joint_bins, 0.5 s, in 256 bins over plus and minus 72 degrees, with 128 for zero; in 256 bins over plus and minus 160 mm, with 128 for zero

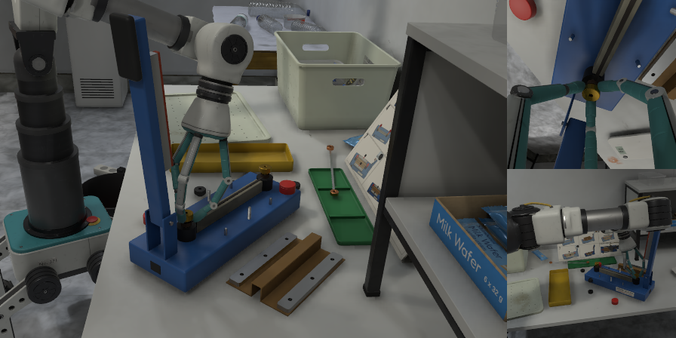R joints 88 118 -109 113 73 -84 74, 117 -725 797, -31 -14 -94, 26 -97 6, 20, tips 0 -16 199, 14 8 199, -15 8 200. Torso joints 314. Base. Camera -184 -1440 1282, 46 76 -45, 87 -50 4

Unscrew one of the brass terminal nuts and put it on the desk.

120 127 133 128 131 132 25 6 128 128 128 128 128 128 128 128 128 128 128 128 128
